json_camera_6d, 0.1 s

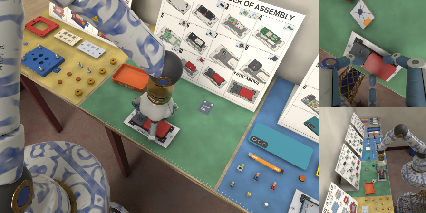R -21 47 728, -13 50 85, 82 54 -20, 51, tips 0 -31 134, 30 16 136, -30 17 136. Base. Camera 647, -1 -59 -81
{"arm": {"position": [-0.021, 0.047, 0.728], "rotation": [0.564, -0.671, 0.481, 0.815, 0.545, -0.196], "gripper": 0.051, "thumb": [0.000, -0.031, 0.134], "index": [0.030, 0.016, 0.136], "middle": [-0.030, 0.017, 0.136]}, "base": [0.000, 0.000, 0.000]}

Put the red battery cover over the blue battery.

{"arm": {"position": [-0.021, 0.049, 0.731], "rotation": [0.564, -0.672, 0.480, 0.816, 0.544, -0.197], "gripper": 0.036, "thumb": [0.000, -0.031, 0.134], "index": [0.027, 0.016, 0.135], "middle": [-0.026, 0.016, 0.135]}, "base": [0.000, 0.000, 0.000]}
